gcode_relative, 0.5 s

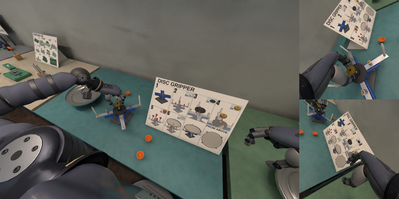R 380 -199 246, 0 0 -100, 70 71 0, 46, tips 15 16 124, 24 77 126, 6 77 125, -10 40 66, -22 39 59. L 371 397 144, 1 0 -100, -76 64 -1, 29, tips 15 -25 124, 24 -69 125, 6 -68 126, -11 -43 56, -22 -42 51. Base. Head 30 46. Camera 120 40 584, 60 35 -72, 50 -87 0

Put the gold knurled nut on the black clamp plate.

T1 G91 G1 X0.0 Y0.0 Z0.0 A0.0 B0.0 C0.0 S45.6
T2 G91 G1 X-0.4 Y-0.8 Z-3.9 A0.0 B0.0 C0.0 S14.0
